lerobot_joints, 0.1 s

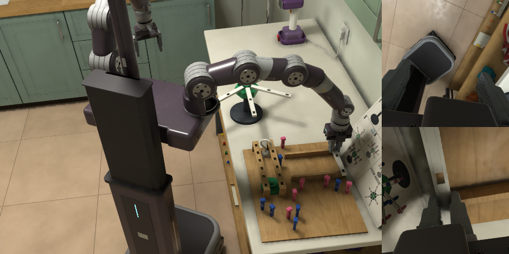R joints 62 76 12 50 0 41 90, 300 -647 51, 0 1 -100, -46 89 1, 17. L joints 5 17 22 107 0 34 35, 413 219 274, 0 0 -100, 64 -77 0, 94. Torso joints 829. Base. Camera -1031 -707 1363, 65 34 -68, 40 -91 -7
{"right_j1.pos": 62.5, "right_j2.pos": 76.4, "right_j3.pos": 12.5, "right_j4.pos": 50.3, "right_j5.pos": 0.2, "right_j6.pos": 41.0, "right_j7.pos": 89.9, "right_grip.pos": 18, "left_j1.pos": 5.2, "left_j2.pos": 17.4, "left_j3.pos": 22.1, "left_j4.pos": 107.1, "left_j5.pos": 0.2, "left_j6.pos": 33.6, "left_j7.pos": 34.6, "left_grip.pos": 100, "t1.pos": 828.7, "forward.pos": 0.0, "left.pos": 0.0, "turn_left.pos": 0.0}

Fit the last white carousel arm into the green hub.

{"right_j1.pos": 62.5, "right_j2.pos": 74.3, "right_j3.pos": 13.0, "right_j4.pos": 52.0, "right_j5.pos": 0.3, "right_j6.pos": 40.9, "right_j7.pos": 89.9, "right_grip.pos": 0, "left_j1.pos": 5.2, "left_j2.pos": 17.4, "left_j3.pos": 22.1, "left_j4.pos": 107.1, "left_j5.pos": 0.2, "left_j6.pos": 33.6, "left_j7.pos": 34.6, "left_grip.pos": 100, "t1.pos": 828.8, "forward.pos": 0.0, "left.pos": 0.0, "turn_left.pos": 0.0}
